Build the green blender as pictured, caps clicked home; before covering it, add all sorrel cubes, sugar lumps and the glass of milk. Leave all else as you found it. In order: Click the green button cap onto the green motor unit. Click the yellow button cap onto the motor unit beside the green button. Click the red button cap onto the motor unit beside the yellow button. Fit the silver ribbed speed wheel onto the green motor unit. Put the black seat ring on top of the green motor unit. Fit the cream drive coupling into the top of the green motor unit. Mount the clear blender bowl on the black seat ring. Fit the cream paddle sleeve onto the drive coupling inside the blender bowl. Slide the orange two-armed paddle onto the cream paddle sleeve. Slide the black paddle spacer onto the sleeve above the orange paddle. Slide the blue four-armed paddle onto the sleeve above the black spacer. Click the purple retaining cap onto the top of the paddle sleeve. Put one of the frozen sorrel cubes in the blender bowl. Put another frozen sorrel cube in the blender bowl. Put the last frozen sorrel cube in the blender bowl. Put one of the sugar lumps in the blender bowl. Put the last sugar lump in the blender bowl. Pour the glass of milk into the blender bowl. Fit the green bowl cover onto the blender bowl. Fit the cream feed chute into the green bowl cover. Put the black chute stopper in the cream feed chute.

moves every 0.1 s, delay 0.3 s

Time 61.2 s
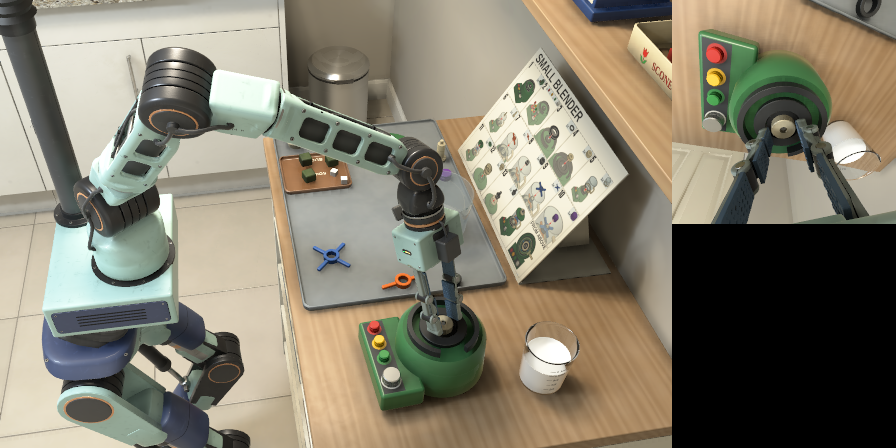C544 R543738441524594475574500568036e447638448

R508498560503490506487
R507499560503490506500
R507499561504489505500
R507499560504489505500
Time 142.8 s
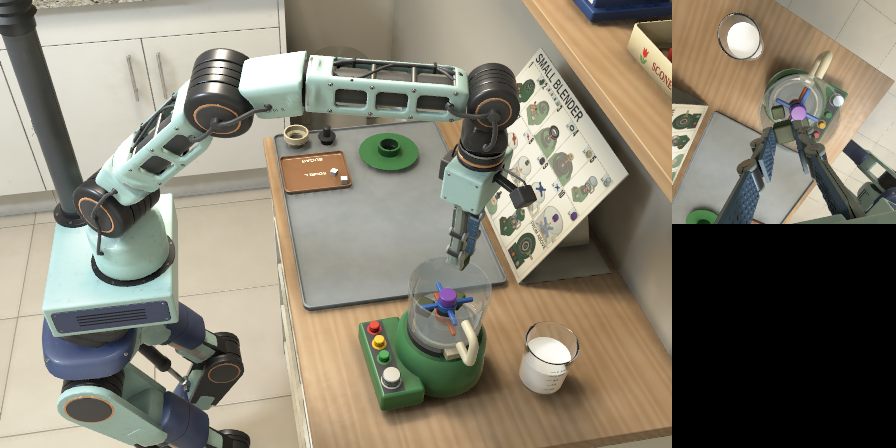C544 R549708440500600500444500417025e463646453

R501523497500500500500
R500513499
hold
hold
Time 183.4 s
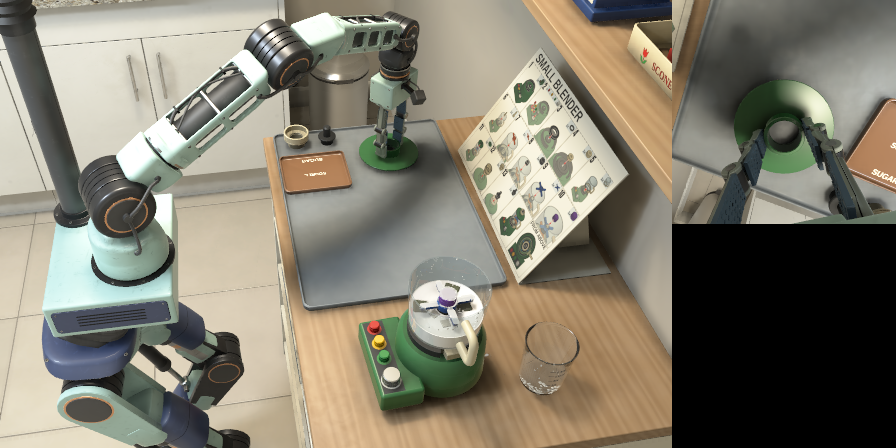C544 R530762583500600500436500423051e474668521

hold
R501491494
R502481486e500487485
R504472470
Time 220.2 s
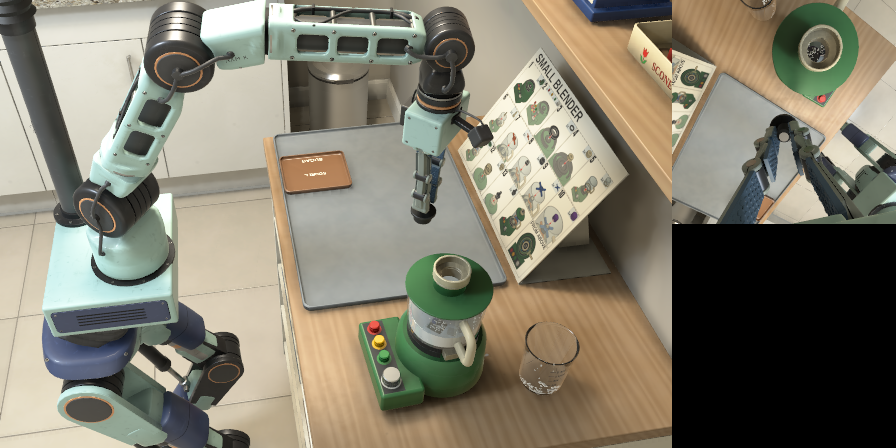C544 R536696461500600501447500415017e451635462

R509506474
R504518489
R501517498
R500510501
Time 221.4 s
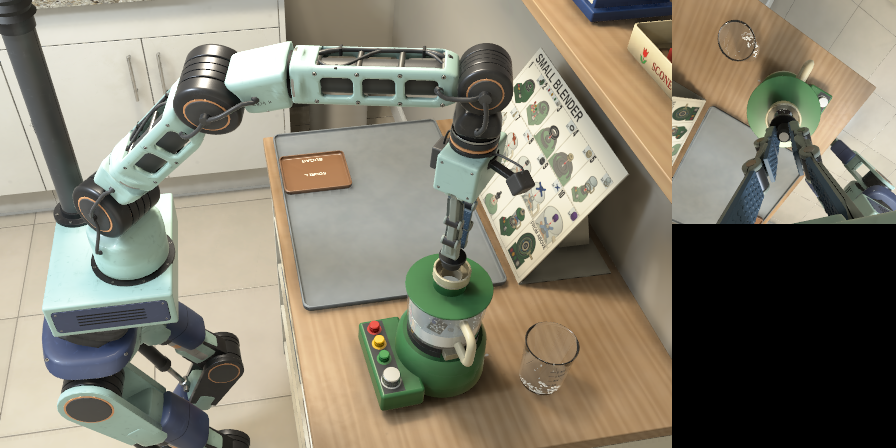C544 R543697440500600500447500415017e458642454

R501513499
R501511500501500499500
R501509500
R500508500
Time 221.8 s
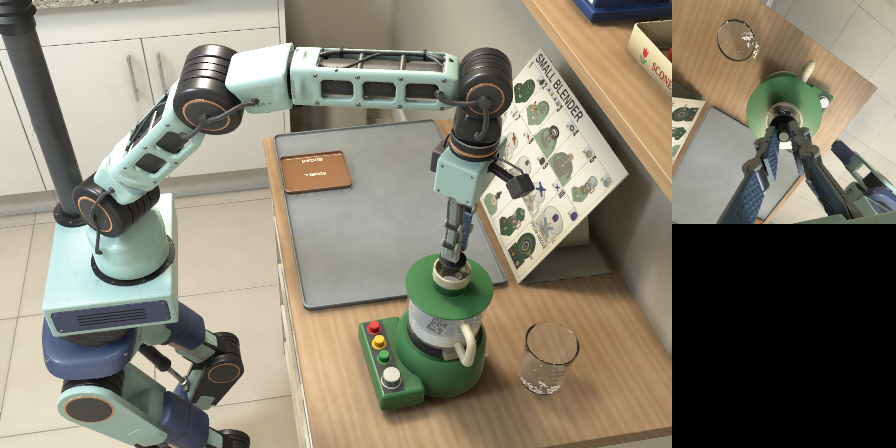C544 R543700440500600500447500415017e458642454

R500508500
R500511500
R500514500
R500515500
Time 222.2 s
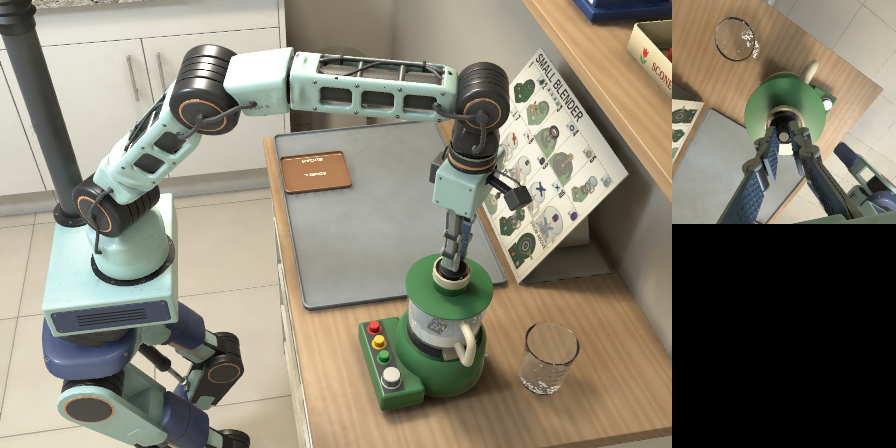C544 R543703440501600501447501415017e457641454

R500515500
R500515500
R500515501
R500516501
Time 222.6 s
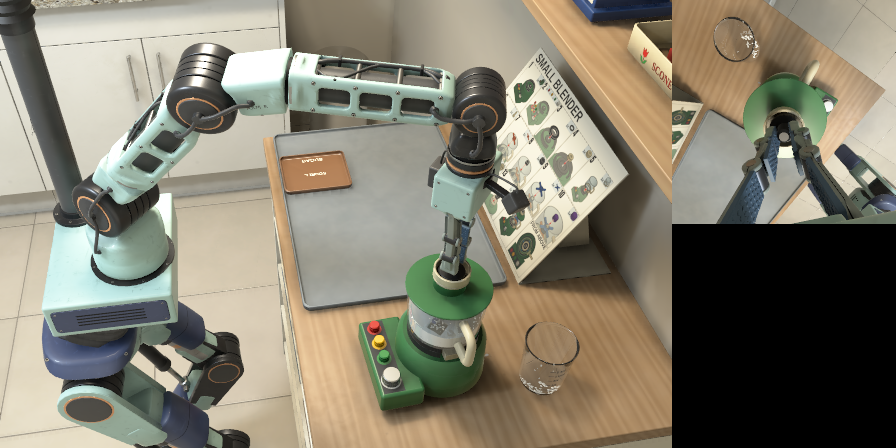C544 R543705439501600501447501415017e457641453

R500517501
hold
hold
hold
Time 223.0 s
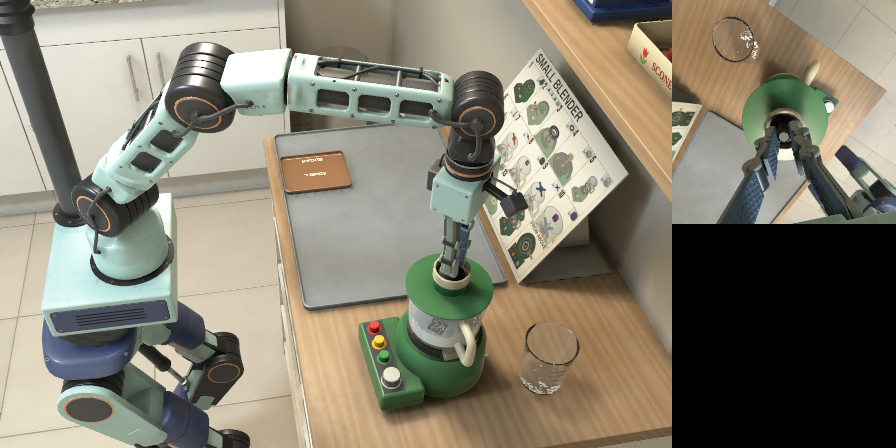C544 R543706439502600500447501415017e456640454

hold
hold
R500510500
R500504500
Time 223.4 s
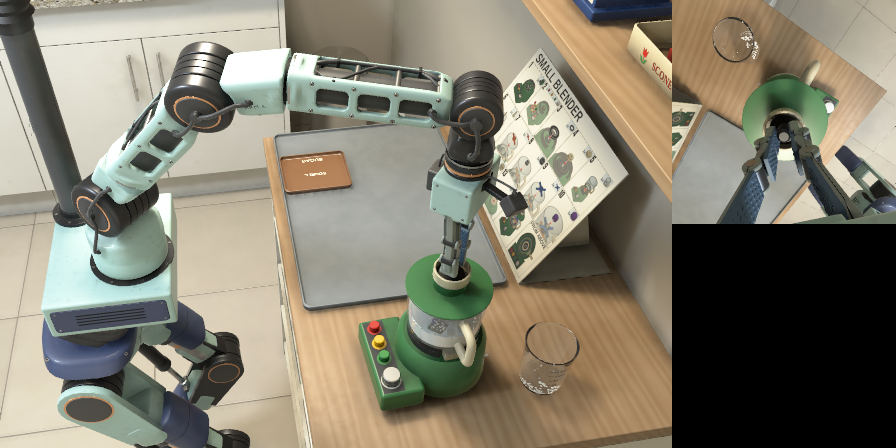C544 R543706439502600500447501415017e456641454

R500501500
R500500500500500501513
hold
hold
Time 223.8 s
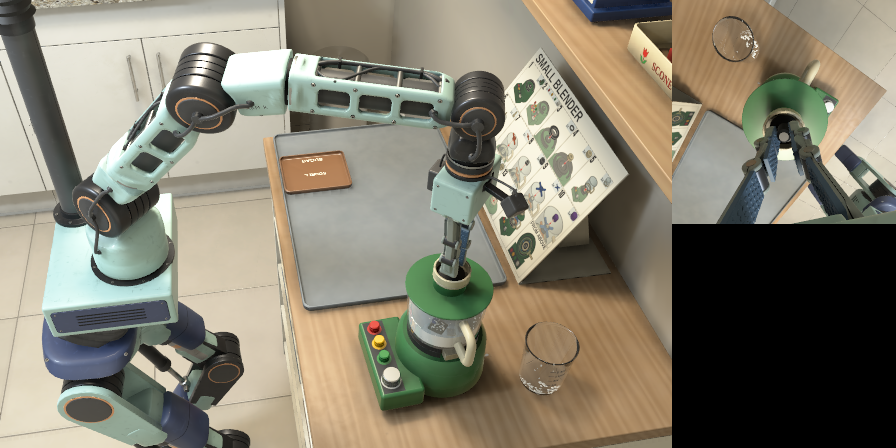C544 R543706439501600501447501415017e457641454

hold
hold
hold
hold
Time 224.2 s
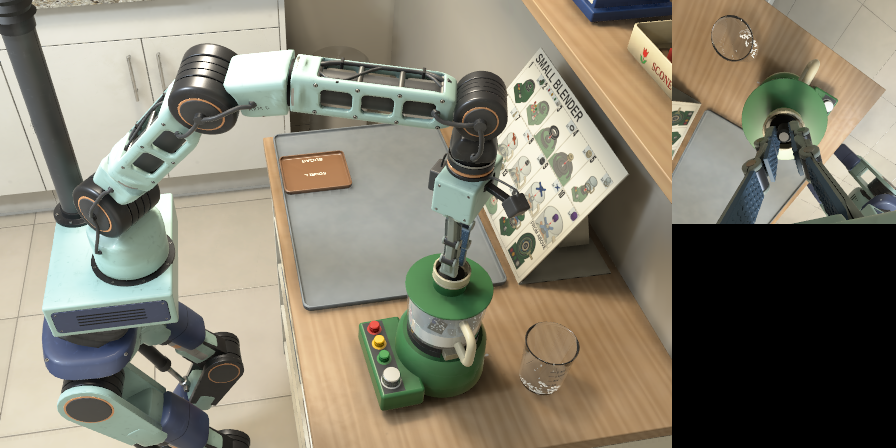C544 R543706439501600501447501415017e457641454

hold
R500498500
R500492500
R499485500500500500540
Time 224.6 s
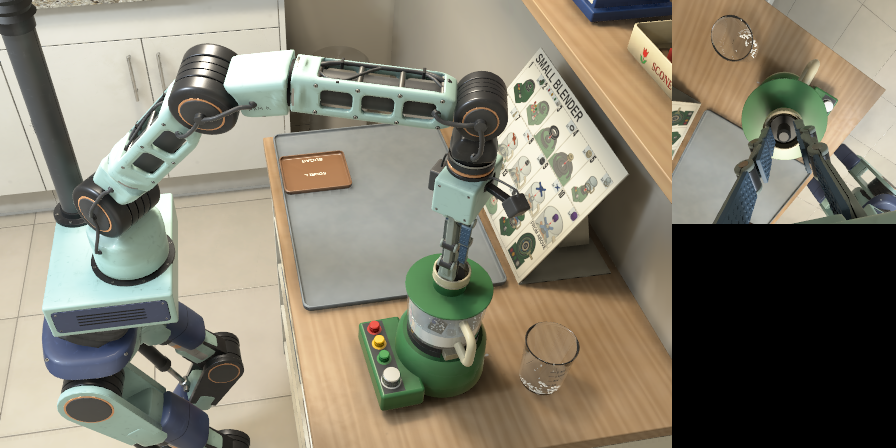C544 R543706439501600501447501415030e457641454

R494476499500500500540
R488470498500500500540
R480470497500500500540
R475475496500500500540
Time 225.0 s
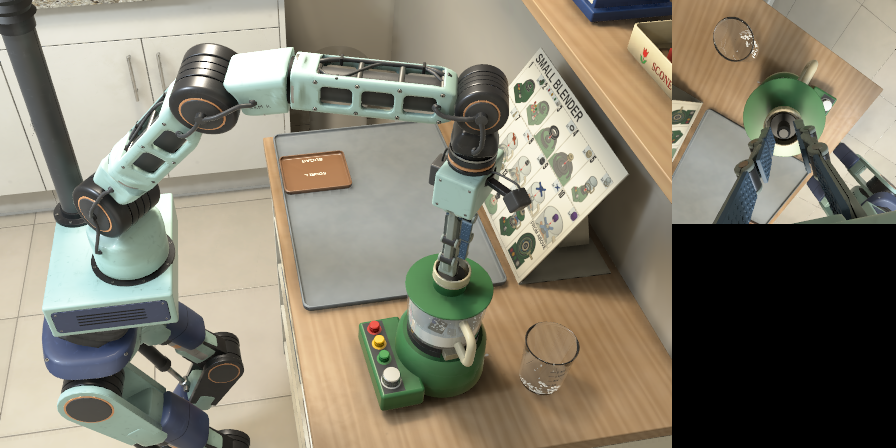C544 R543701439501600501447501415034e456640454

R478483497500500501540
R485489498500500501540
R493495498501500501540
R497498499500500500531
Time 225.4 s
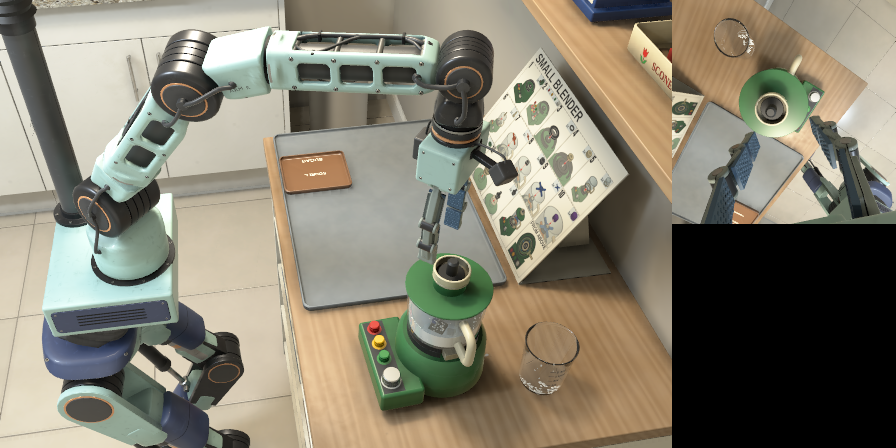C544 R534689438501600500447501415086e449635456

R500501500500500500500
hold
hold
R500500500
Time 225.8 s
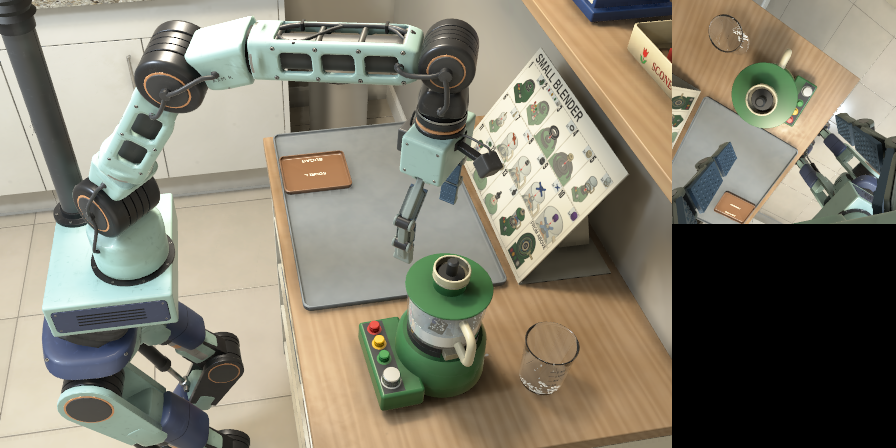C544 R531687437501600500447501415138e447634456

hold
hold
hold
hold
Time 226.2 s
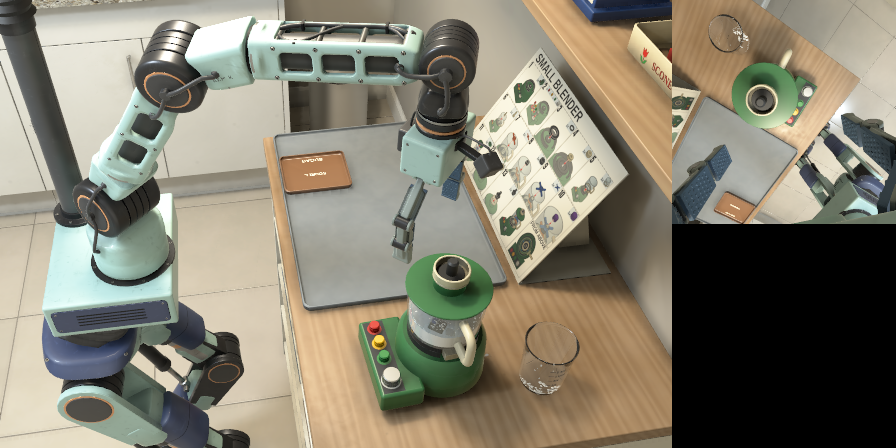C544 R531687438500600501447501415138e447634456

hold
hold
hold
hold
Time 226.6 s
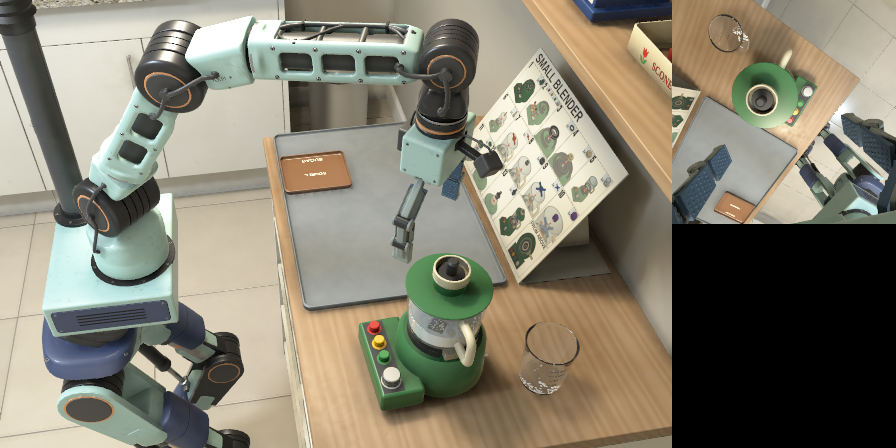C544 R531687438500600501447501415138e447634456

hold
hold
hold
hold
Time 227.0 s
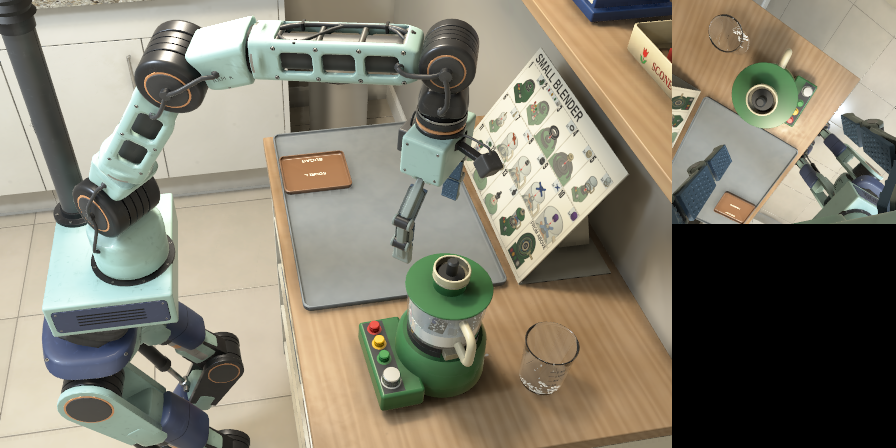C544 R531687438500600501447501415138e447634456

hold
hold
hold
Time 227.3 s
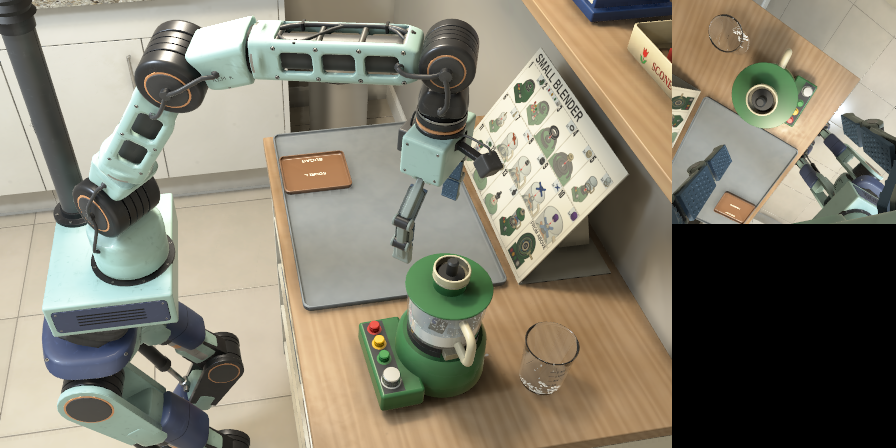C544 R531687438500600501447501415138e447634456

hold
hold
hold
hold
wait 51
done
